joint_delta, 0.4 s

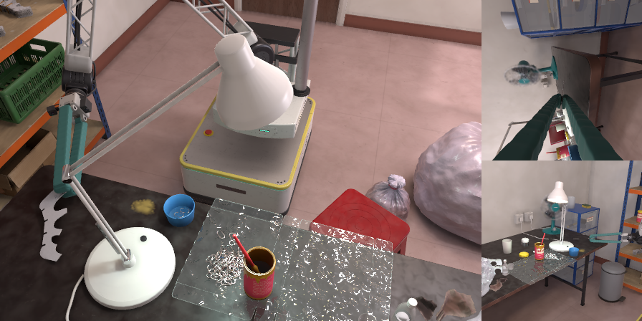R joints 44 34 127 106 75 126, 890 -263 749, 88 44 -16, -27 20 -94, 0. Torso joints 100. Camera 1424 399 1578, -66 -21 -72, -30 95 0

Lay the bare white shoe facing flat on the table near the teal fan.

R500501500500500499512
